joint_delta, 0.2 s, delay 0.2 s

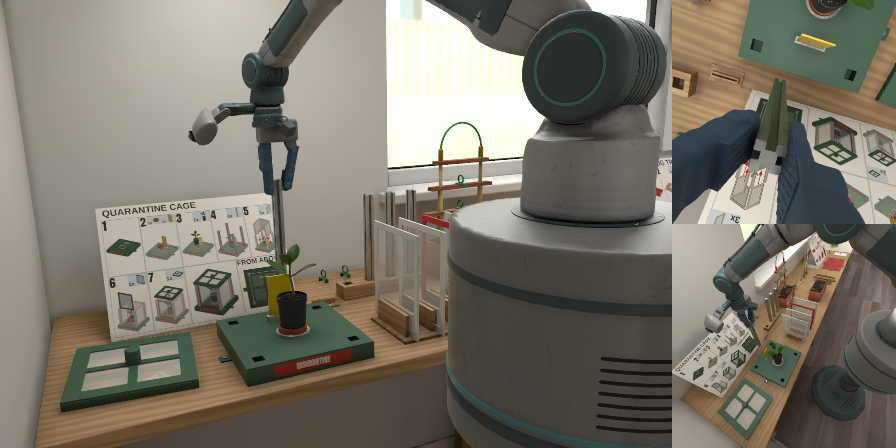R joints -42 53 70 -1 57 17, 540 462 302, 1 -1 -100, -43 90 -1, 19. Torso joints 344. Base. Camera -646 294 477, 98 3 -21, 2 -100 -3

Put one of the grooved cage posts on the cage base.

R413481543503475585481 B500500500
